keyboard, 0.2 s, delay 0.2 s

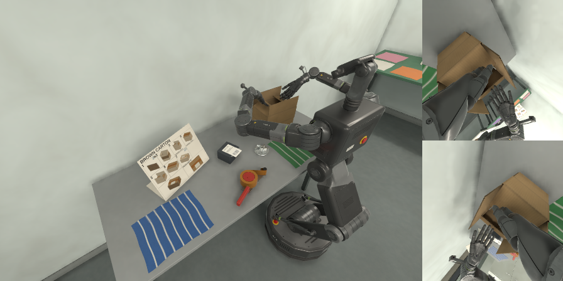R 471 749 1367, -94 -12 -31, -18 97 16, 28, tips 56 104 75, 27 143 97, 4 149 106, -17 145 98, -40 123 85. L 349 750 1313, 85 -12 52, 1 -97 -24, 28, tips 56 -104 74, 27 -144 97, 4 -150 105, -17 -145 98, -40 -123 85. Base. Camera 1876, -5 67 74, 100 8 0

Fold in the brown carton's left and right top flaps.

R> a5 f11 s3 i1 l2 middle 0 1 -1 L> d5 f11 w3 k1 j2 ring -1 3 2
